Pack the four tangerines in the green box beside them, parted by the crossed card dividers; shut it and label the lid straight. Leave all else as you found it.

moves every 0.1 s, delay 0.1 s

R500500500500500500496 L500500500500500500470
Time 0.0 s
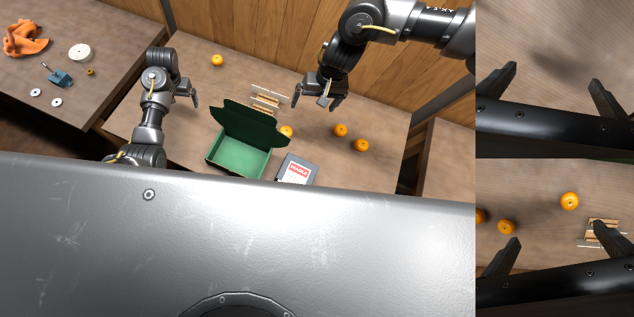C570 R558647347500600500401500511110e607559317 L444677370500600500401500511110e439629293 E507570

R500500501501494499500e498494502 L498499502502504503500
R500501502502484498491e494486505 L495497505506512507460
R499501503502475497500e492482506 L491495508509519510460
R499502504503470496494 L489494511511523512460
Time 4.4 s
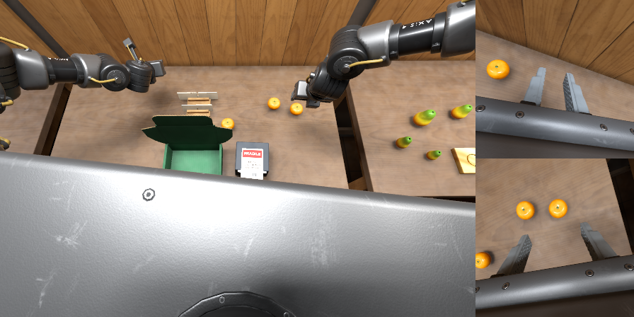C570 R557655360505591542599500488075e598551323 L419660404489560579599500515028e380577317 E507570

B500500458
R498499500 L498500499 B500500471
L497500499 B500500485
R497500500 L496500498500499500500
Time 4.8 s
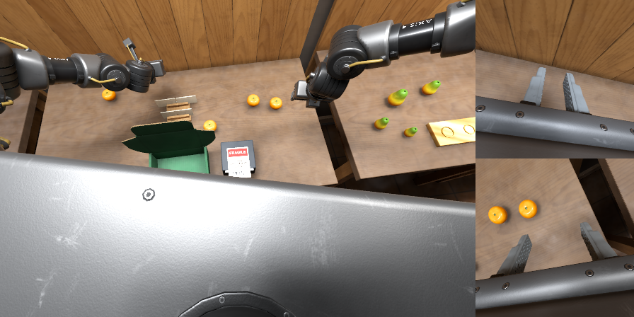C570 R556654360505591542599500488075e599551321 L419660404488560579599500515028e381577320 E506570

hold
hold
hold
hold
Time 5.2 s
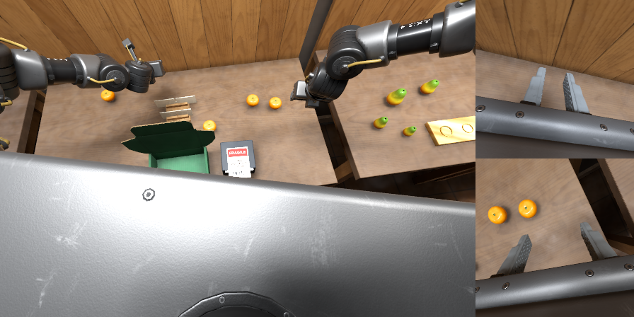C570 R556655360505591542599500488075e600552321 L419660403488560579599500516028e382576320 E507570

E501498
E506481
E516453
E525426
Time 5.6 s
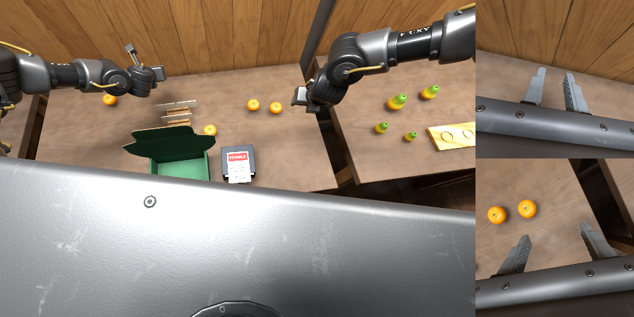C566 R559656358506591542599500486075e602553317 L423661404490560579599500513028e384578322 E508566

E530413
E527423
E517450
hold
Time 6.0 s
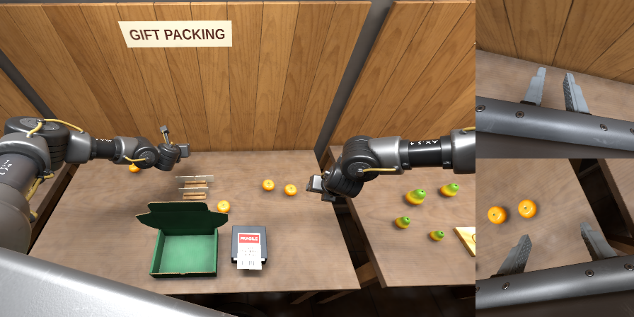C547 R573662345511591541597500475075e611559300 L443667407499560580600500502028e395584329 E514547

hold
hold
hold
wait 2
L502503494497508503500
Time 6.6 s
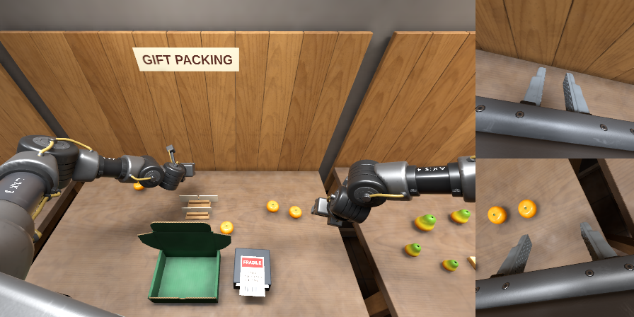C546 R574662344511591541596500474075e611559298 L444668407500560580600500501028e396584330 E515545

L504506487494516505500
L505508481492522508500
L507510478491526509500
L507511476490529509500
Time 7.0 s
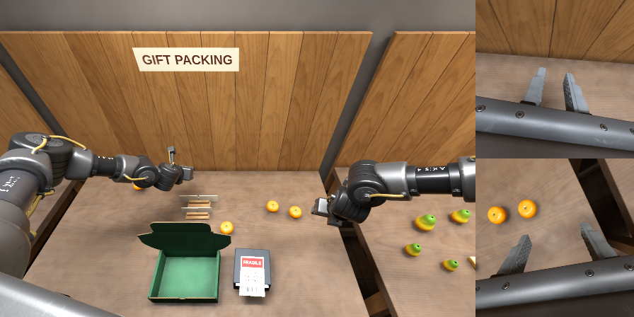C546 R574662344511591541596500474075e611559298 L446671401512568573597508476028e392580329 E515545

L507511475490529509500
L506511475490529510500
L506511475490529510500
L505511475489529510500e505493505
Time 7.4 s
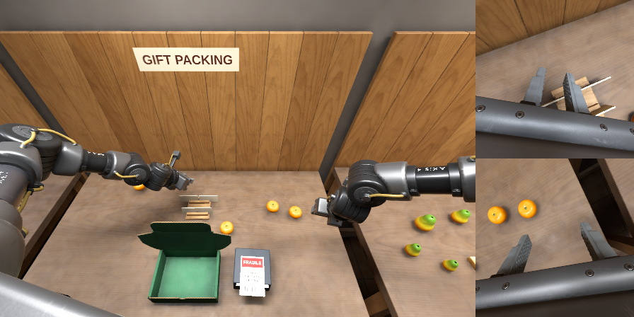C546 R574662344511591541596500474075e611559298 L449675392528578556580514442028e390576330 E515545

L505511475489528510500
L504511475490528509500e510496507
L504510474490529509500e513498508
L503510474490529510500e518497510
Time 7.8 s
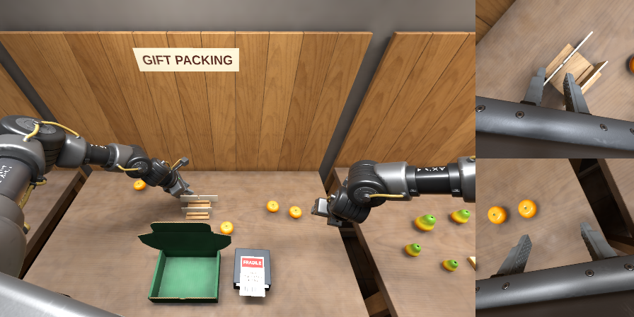C546 R574662344511591540596500474075e611559298 L451680380534590527542511410028e394573333 E515545

L503509476490527510500e522498511
L502508480491522508500e519502508
L501505485494516506500
L500503491496509503500
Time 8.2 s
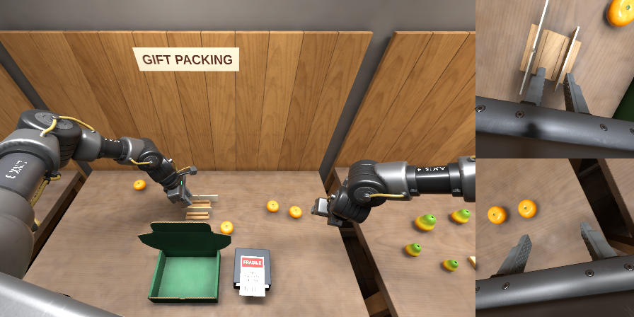C546 R574662344511591540596500474075e611559298 L451684371528596503506502400028e401573336 E515545

hold
hold
hold
L501508499501500501495
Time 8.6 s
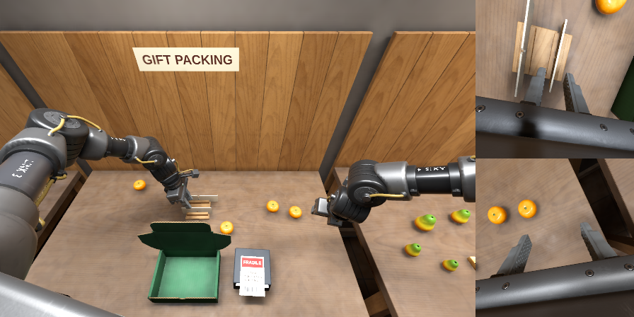C546 R574662344511591541596500474075e611559298 L452684369526597499501499400028e403573337 E515545

L502517499501501501500
L501521499
L500520500501500500495
L500518500
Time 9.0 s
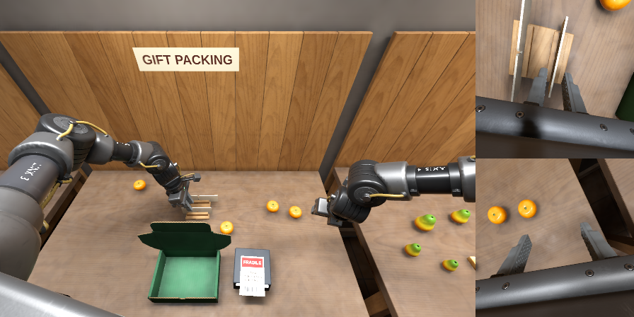C546 R574662344511591540596500474075e611559298 L452691369525597500500500400019e406579337 E515545

L500516500500500500494
L500509500
L500503500
hold
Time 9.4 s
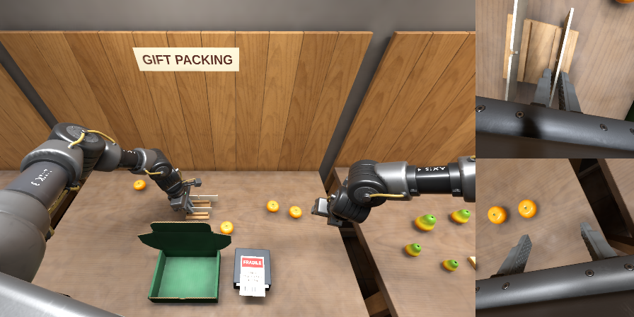C546 R574662344511591541596500474075e611559298 L452696369525597500500500400013e408582336 E515545

L500500499500500500496
hold
L500499500500500500497
hold
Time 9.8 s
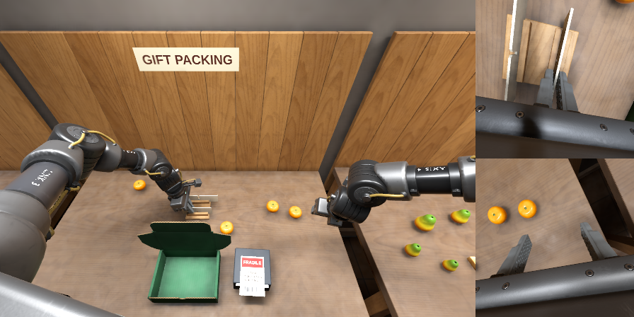C546 R574662344511591541596500474075e611559298 L452697369525597500500500400003e408582336 E515545

L500500500
hold
L500500500500500500497
hold
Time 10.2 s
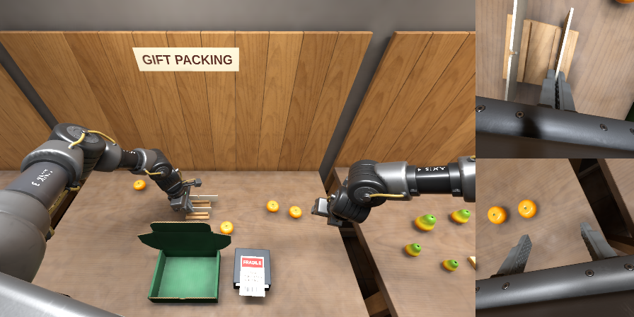C546 R574662344511591541596500474075e611559298 L452697369525597500500500400002e408582336 E515545

hold
L500487500500500500505
L501475500
L502469501500499500500
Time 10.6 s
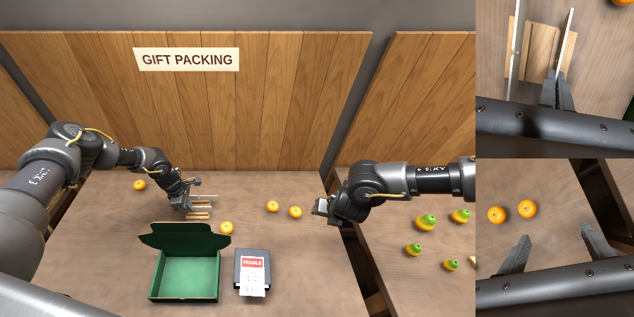C546 R574662344511591540596500474075e611559298 L452693369525597500500500400002e407581336 E515545

L502471501500496500500
L502480503500486500500
L503491505500475500500
L504498506500469500500
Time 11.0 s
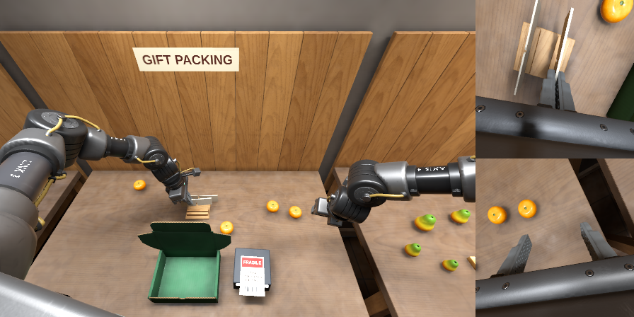C546 R574662344511591541596500474075e611559298 L453683371525597505520500402002e401573336 E515545

L504499507500468500500
L504499507501468500500
L505499507501467500500
L504500506501467500500
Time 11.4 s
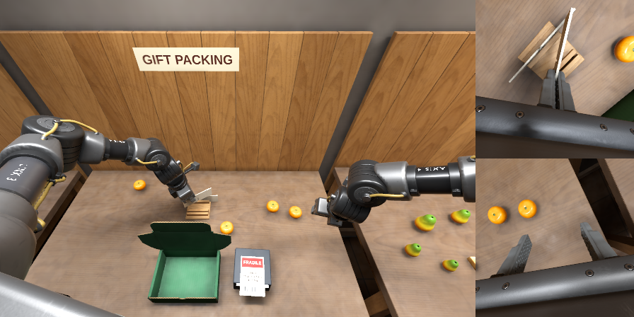C546 R574662344511591540596500474075e611559298 L455683373519597516562501422002e401577335 E515545

L505500507501467500500
L504500507500468500500e511505503
L503499507500468500500e513504504
L504499506500467500500e514507503
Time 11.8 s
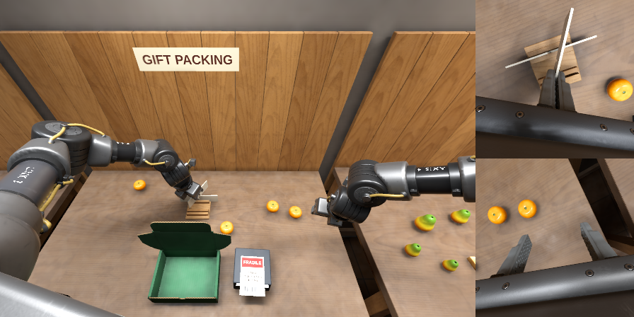C546 R574662344511591540596500474075e611559298 L456682377510597524591501459002e405579336 E515545

L503500505500468500500e515507503
L503500504501473500500
L502499503501481500500
L501500501500489500500
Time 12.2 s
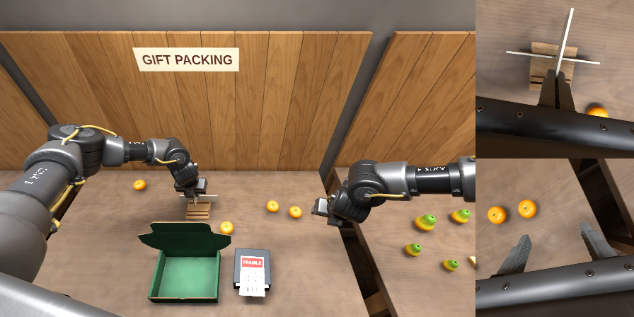C546 R574662344511591541596500474075e611559298 L458682378500596527600501497002e410582337 E515545

hold
L500500500
hold
hold
L500502500
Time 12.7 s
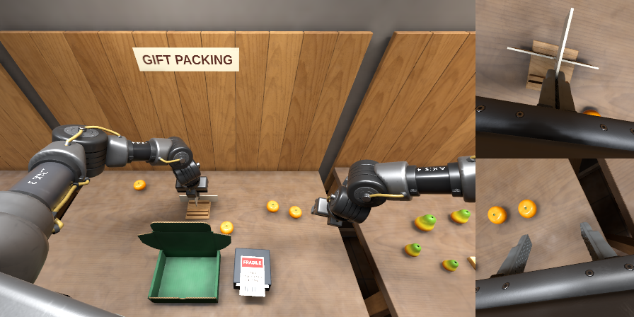C546 R574662344511591541596500474075e611559298 L458682379499596526600501500002e411582337 E515545

L499504501
L499506502499501499500
L499506501
L500506500
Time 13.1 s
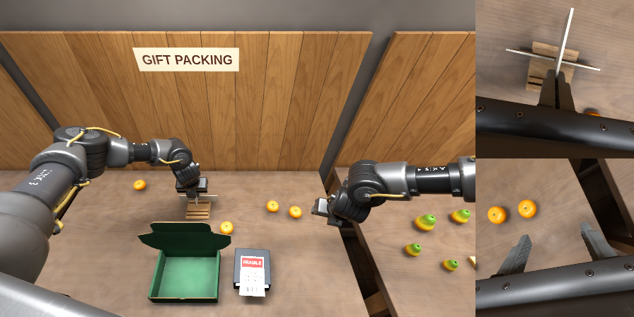C546 R574662344511591541596500474075e611559298 L457684379500597526600500500002e411583337 E515545

L500505500
L500505500
L500505500
L500506499
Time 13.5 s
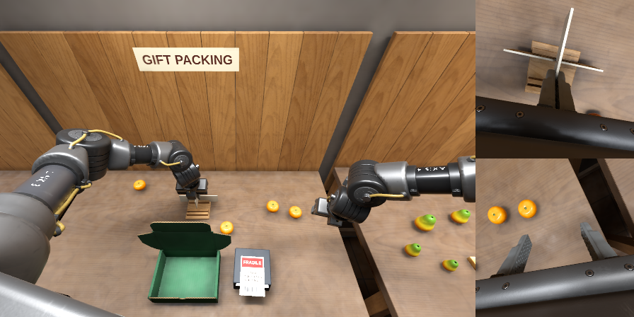C546 R574662344511591541596500474075e611559298 L457687379500597525600500499002e412585337 E515545

L500506499
L500506500
L500505500
L500505500
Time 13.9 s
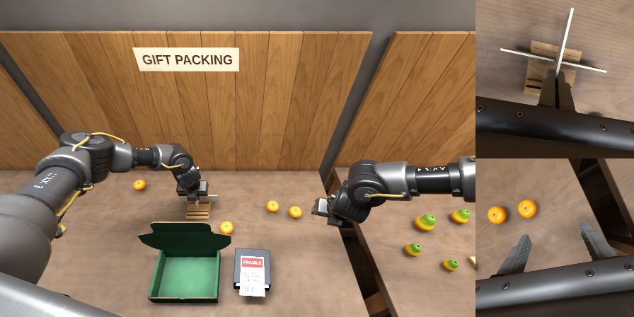C546 R574662344511591541596500474075e611559298 L457690379500597525600500499002e413587336 E515545

L500506500
L500506500
L500506500
L500505500
